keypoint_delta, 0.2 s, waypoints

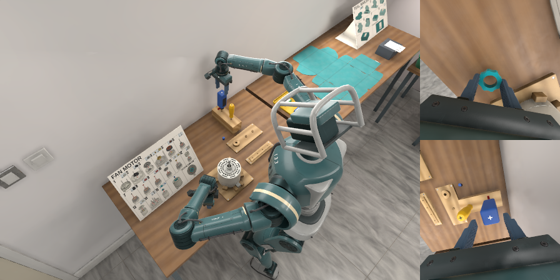R 20 1115 1125, -1 100 0, -65 0 76, 58. L -56 1320 556, -1 100 0, 6 0 100, 45. Base. Camera 2147, -3 82 58, 100 4 0

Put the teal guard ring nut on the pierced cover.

R500500500 L514454521488500490514500511 B500500500
